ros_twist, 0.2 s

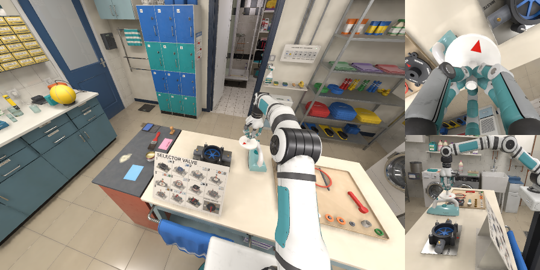R 748 88 266, 0 0 -100, 99 11 0, 11, tips 0 -14 146, 12 -4 146, 8 10 146, -8 11 146, -14 -5 147. Base. Head 15 41. Camera 25 209 860, 72 19 -66, 26 -97 0

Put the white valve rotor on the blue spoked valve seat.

twist: {linear: {x: -0.029, y: 0.225, z: 0.011}, angular: {x: 0.01, y: 0.00, z: 0.67}}
gripper: {position: 0.008}
thumb: {thumb_x: 0.000, thumb_y: 0.000, thumb_z: 0.000}
index: {index_x: 0.000, index_y: 0.000, index_z: 0.000}
middle: {middle_x: 0.000, middle_y: 0.000, middle_z: 0.000}
ring: {ring_x: 0.000, ring_y: 0.000, ring_z: 0.000}
little: {little_x: 0.000, little_y: 0.000, little_z: 0.000}
cmd_vel: {linear: {x: 0.000, y: 0.000}, angular: {z: 0.00}}
head: {pan: 0.00, tilt: 0.00}
